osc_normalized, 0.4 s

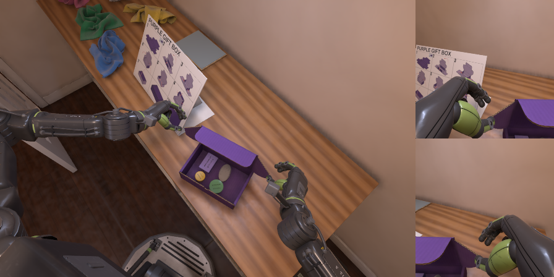R 516 -172 978, 28 53 -80, 94 -31 13, 26, tips 15 26 124, 23 67 125, 6 67 125, -10 40 66, -21 39 60. L 518 173 980, 28 -52 -80, -94 -32 -12, 26, tips 15 -27 124, 23 -67 126, 6 -67 125, -10 -40 66, -21 -39 60. Base. Camera 213 -116 1666, 39 23 -89, 51 -86 0

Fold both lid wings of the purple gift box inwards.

[-0.018, 0.041, -0.105, 0.168, 0.028, -0.242, 0.67, -0.003, 0.034, -0.001, -0.001, -0.019, -0.001, 0.000, -0.020, -0.001, 0.000, 0.000, -0.007, 0.000, 0.000, 0.000, -0.018, -0.051, -0.111, -0.162, 0.028, 0.237, 0.69, 0.000, -0.034, -0.008, 0.000, 0.017, -0.003, 0.000, 0.019, -0.004, 0.000, 0.000, 0.000, 0.000, 0.000, 0.000, 0.000, 0.000, 0.000]
